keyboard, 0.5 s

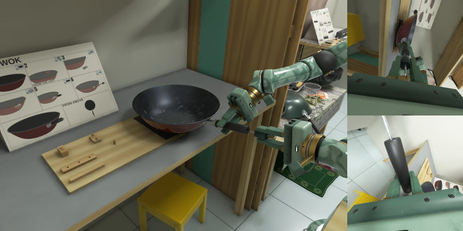R 159 436 684, -68 52 -52, -52 -84 -17, 23. L 248 403 595, -66 21 72, -14 -98 16, 22. Base. Camera 537, 0 50 87, 100 -1 0

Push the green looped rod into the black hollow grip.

R> x23 L> a9 f1 w9 k1 l1 x22
